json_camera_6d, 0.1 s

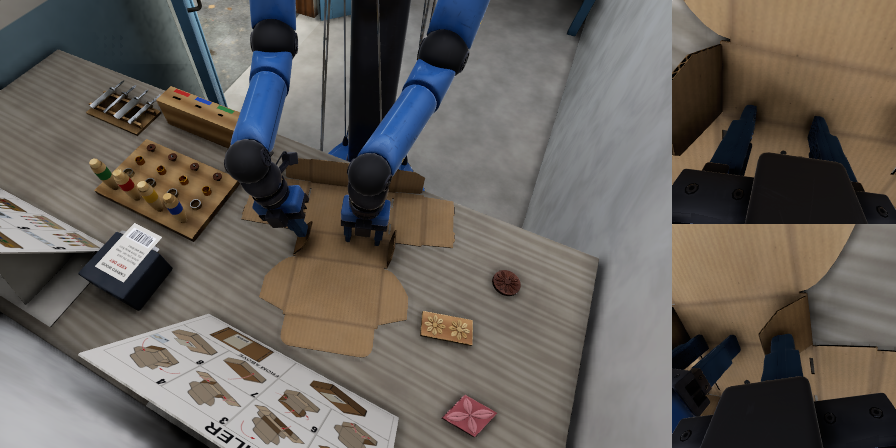R -76 11 827, 34 53 78, -93 5 37, 0. L 61 28 861, 1 51 86, -99 -13 9, 55. Base. Camera 770, -1 -51 -86
{"right": {"position": [-0.076, 0.011, 0.827], "rotation": [-0.159, 0.848, -0.505, -0.927, 0.048, 0.372], "gripper": 0.000}, "left": {"position": [0.061, 0.028, 0.861], "rotation": [-0.159, 0.848, -0.505, -0.987, -0.131, 0.091], "gripper": 0.055}, "base": [0.000, 0.000, 0.000]}

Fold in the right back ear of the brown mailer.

{"right": {"position": [-0.115, -0.005, 0.811], "rotation": [-0.159, 0.851, -0.500, -0.962, -0.020, 0.273], "gripper": 0.000}, "left": {"position": [0.061, 0.029, 0.864], "rotation": [-0.160, 0.849, -0.504, -0.987, -0.133, 0.091], "gripper": 0.055}, "base": [0.000, 0.000, 0.001]}
